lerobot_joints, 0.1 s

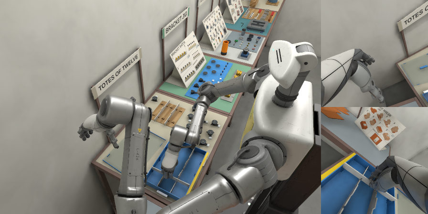R joints 45 25 -82 113 38 -49 12, 411 127 64, 2 7 -100, 5 100 7, 0, tips 17 42 135, 26 57 136, 7 57 136, -11 45 64. L joints 56 66 -21 126 67 -102 57, 601 307 490, 0 0 -100, -100 0 0, 104, tips 9 10 133, 25 -112 135, 6 -113 135, -11 -113 131. Torso joints 831. Base. Camera 185 668 1133, 32 -64 -70, -91 -41 -3
{"right_j1.pos": 45.2, "right_j2.pos": 24.8, "right_j3.pos": -81.9, "right_j4.pos": 113.3, "right_j5.pos": 37.6, "right_j6.pos": -48.8, "right_j7.pos": 11.8, "right_grip.pos": 0, "right_thumb_x.pos": 17.0, "right_thumb_y.pos": 41.6, "right_thumb_z.pos": 134.6, "right_index_x.pos": 26.5, "right_index_y.pos": 57.4, "right_index_z.pos": 135.6, "right_middle_x.pos": 7.0, "right_middle_y.pos": 56.7, "right_middle_z.pos": 135.9, "right_ring_x.pos": -10.5, "right_ring_y.pos": 44.6, "right_ring_z.pos": 64.0, "left_j1.pos": 55.5, "left_j2.pos": 66.2, "left_j3.pos": -21.4, "left_j4.pos": 125.7, "left_j5.pos": 67.3, "left_j6.pos": -102.5, "left_j7.pos": 56.8, "left_grip.pos": 100, "left_thumb_x.pos": 8.8, "left_thumb_y.pos": 9.9, "left_thumb_z.pos": 133.1, "left_index_x.pos": 24.9, "left_index_y.pos": -112.5, "left_index_z.pos": 134.8, "left_middle_x.pos": 6.4, "left_middle_y.pos": -112.6, "left_middle_z.pos": 135.3, "left_ring_x.pos": -11.4, "left_ring_y.pos": -113.3, "left_ring_z.pos": 131.3, "t1.pos": 831.3, "forward.pos": 0.0, "left.pos": 0.0, "turn_left.pos": 0.0}

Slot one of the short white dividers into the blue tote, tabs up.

{"right_j1.pos": 45.1, "right_j2.pos": 24.8, "right_j3.pos": -81.9, "right_j4.pos": 113.3, "right_j5.pos": 37.6, "right_j6.pos": -48.7, "right_j7.pos": 11.8, "right_grip.pos": 0, "right_thumb_x.pos": 18.1, "right_thumb_y.pos": 48.6, "right_thumb_z.pos": 132.3, "right_index_x.pos": 24.8, "right_index_y.pos": 53.9, "right_index_z.pos": 134.4, "right_middle_x.pos": 6.6, "right_middle_y.pos": 53.0, "right_middle_z.pos": 134.2, "right_ring_x.pos": -10.5, "right_ring_y.pos": 44.6, "right_ring_z.pos": 63.9, "left_j1.pos": 55.5, "left_j2.pos": 66.2, "left_j3.pos": -21.4, "left_j4.pos": 125.7, "left_j5.pos": 67.3, "left_j6.pos": -102.5, "left_j7.pos": 56.8, "left_grip.pos": 100, "left_thumb_x.pos": 8.8, "left_thumb_y.pos": 9.9, "left_thumb_z.pos": 133.1, "left_index_x.pos": 24.9, "left_index_y.pos": -112.5, "left_index_z.pos": 134.8, "left_middle_x.pos": 6.4, "left_middle_y.pos": -112.6, "left_middle_z.pos": 135.3, "left_ring_x.pos": -11.4, "left_ring_y.pos": -113.3, "left_ring_z.pos": 131.3, "t1.pos": 831.4, "forward.pos": 0.1, "left.pos": 0.2, "turn_left.pos": 0.0}
